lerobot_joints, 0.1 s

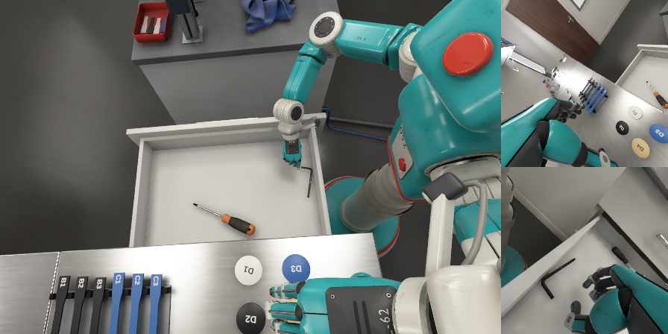R joints 76 49 -101 102 103 -40 -45, 293 -74 56, -17 2 -98, 9 100 0, 11, tips 11 16 72, 11 46 73, 4 29 49, -6 27 44, -14 25 39. L joints 163 32 -102 34 101 -109 2, 351 251 556, 0 0 -100, -100 0 0, 63, tips 10 8 81, 14 -69 82, 3 -70 83, -8 -70 80, -19 -69 68. Torso joints 196. Camera 390 235 816, 5 -37 -93, -100 5 -8
{"right_j1.pos": 76.5, "right_j2.pos": 49.1, "right_j3.pos": -101.2, "right_j4.pos": 102.3, "right_j5.pos": 103.1, "right_j6.pos": -40.0, "right_j7.pos": -44.6, "right_grip.pos": 17, "right_thumb_x.pos": 10.9, "right_thumb_y.pos": 16.3, "right_thumb_z.pos": 72.2, "right_index_x.pos": 11.0, "right_index_y.pos": 45.5, "right_index_z.pos": 72.7, "right_middle_x.pos": 4.3, "right_middle_y.pos": 28.8, "right_middle_z.pos": 48.7, "right_ring_x.pos": -6.3, "right_ring_y.pos": 26.6, "right_ring_z.pos": 43.7, "right_little_x.pos": -14.4, "right_little_y.pos": 25.3, "right_little_z.pos": 39.2, "left_j1.pos": 162.6, "left_j2.pos": 31.5, "left_j3.pos": -102.3, "left_j4.pos": 34.4, "left_j5.pos": 101.2, "left_j6.pos": -108.5, "left_j7.pos": 2.5, "left_grip.pos": 100, "left_thumb_x.pos": 9.9, "left_thumb_y.pos": 7.6, "left_thumb_z.pos": 81.3, "left_index_x.pos": 13.9, "left_index_y.pos": -69.4, "left_index_z.pos": 82.1, "left_middle_x.pos": 2.6, "left_middle_y.pos": -69.8, "left_middle_z.pos": 82.7, "left_ring_x.pos": -8.3, "left_ring_y.pos": -70.2, "left_ring_z.pos": 80.2, "left_little_x.pos": -18.6, "left_little_y.pos": -68.6, "left_little_z.pos": 67.6, "t1.pos": 196.1}

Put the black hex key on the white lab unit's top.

{"right_j1.pos": 75.3, "right_j2.pos": 48.9, "right_j3.pos": -101.8, "right_j4.pos": 102.6, "right_j5.pos": 101.9, "right_j6.pos": -38.8, "right_j7.pos": -44.6, "right_grip.pos": 17, "right_thumb_x.pos": 10.6, "right_thumb_y.pos": 16.8, "right_thumb_z.pos": 72.1, "right_index_x.pos": 11.0, "right_index_y.pos": 45.9, "right_index_z.pos": 72.8, "right_middle_x.pos": 4.1, "right_middle_y.pos": 28.8, "right_middle_z.pos": 48.3, "right_ring_x.pos": -6.3, "right_ring_y.pos": 25.9, "right_ring_z.pos": 43.7, "right_little_x.pos": -14.3, "right_little_y.pos": 25.2, "right_little_z.pos": 39.1, "left_j1.pos": 162.6, "left_j2.pos": 31.5, "left_j3.pos": -102.3, "left_j4.pos": 34.4, "left_j5.pos": 101.2, "left_j6.pos": -108.6, "left_j7.pos": 2.5, "left_grip.pos": 100, "left_thumb_x.pos": 9.9, "left_thumb_y.pos": 7.6, "left_thumb_z.pos": 81.3, "left_index_x.pos": 13.9, "left_index_y.pos": -69.4, "left_index_z.pos": 82.1, "left_middle_x.pos": 2.6, "left_middle_y.pos": -69.8, "left_middle_z.pos": 82.7, "left_ring_x.pos": -8.3, "left_ring_y.pos": -70.3, "left_ring_z.pos": 80.2, "left_little_x.pos": -18.6, "left_little_y.pos": -68.6, "left_little_z.pos": 67.6, "t1.pos": 196.1}
